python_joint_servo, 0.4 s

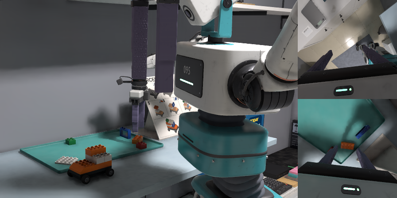R joints 68 131 -92 111 97 -68 9, 128 -607 72, 0 0 -100, -51 -86 0, 78. L joints -6 133 24 82 132 -107 10, 372 427 428, 0 0 -100, 0 -100 0, 128. Torso joints 389. Base. Camera 537 1010 507, -26 -95 -18, -96 27 2
right.servo_j([1.190, 2.285, -1.605, 1.944, 1.694, -1.179, 0.160])
right.gripper.move(0.078)
left.servo_j([-0.102, 2.320, 0.412, 1.433, 2.309, -1.863, 0.180])
left.gripper.move(0.128)
torso.move(0.389)
base.move(0.000, 0.000, 0.000)

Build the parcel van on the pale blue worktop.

right.servo_j([1.191, 2.233, -1.702, 1.922, 1.653, -1.086, 0.182])
